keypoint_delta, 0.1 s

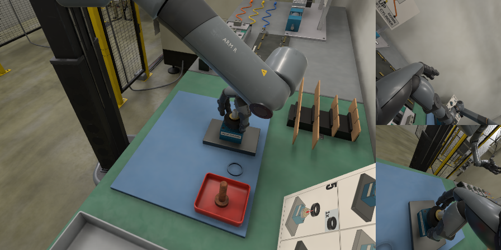R 112 430 473, 2 100 0, -45 1 89, 63, tips 16 7 124, 27 86 125, 6 86 125, -13 40 66. L 83 225 1069, -6 -16 -98, -100 0 6, 96, tips 17 13 122, 29 -106 123, 6 -107 125, -18 -107 121. Base. Camera 1379, -2 69 72, 100 3 0

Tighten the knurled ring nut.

R502499501524500528472500472t500500500i500500500m500500500r500500500 L500500500499500500499500500 B500500500
